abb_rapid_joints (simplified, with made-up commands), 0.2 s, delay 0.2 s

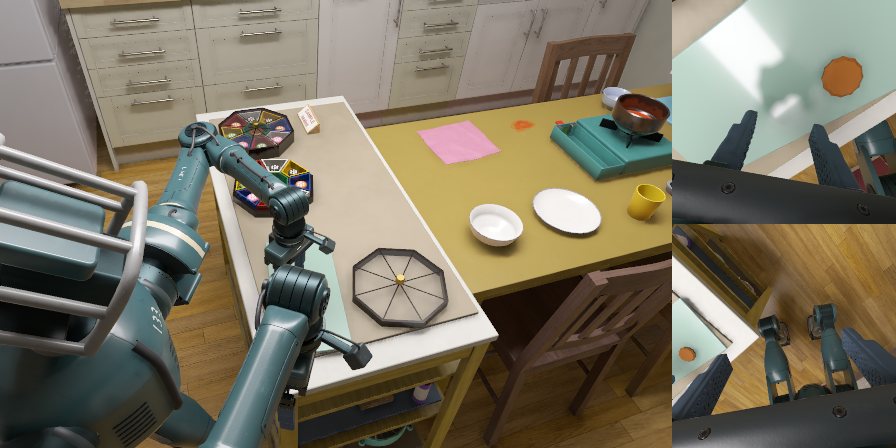R joints 125 11 -88 92 -55 98 -97, 352 21 254, 0 0 -100, 0 -100 0, 110. L joints 73 102 -64 140 100 -94 15, 251 364 70, 0 0 -100, -41 -91 0, 53. Torso joints 259. Base. Camera 438 -337 937, -10 71 -70, 98 18 5
T_ROB_R: MoveAbsJ [125.0,11.4,-87.5,91.7,-55.2,97.6,-96.5], v10, fine, tool0;
T_ROB_R: g_MoveTo 110.0;
T_ROB_L: MoveAbsJ [73.5,102.3,-64.2,140.0,99.5,-93.7,14.6], v10, fine, tool0;
T_ROB_L: g_MoveTo 53.0;
Set_torso [258.7];
Set_base [0.0,0.0,0.0];

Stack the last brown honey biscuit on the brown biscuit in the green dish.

T_ROB_L: MoveAbsJ [71.9,85.0,-61.9,141.2,96.9,-97.2,33.4], v400, fine, tool0;
Set_base [-0.2,0.2,0.0];
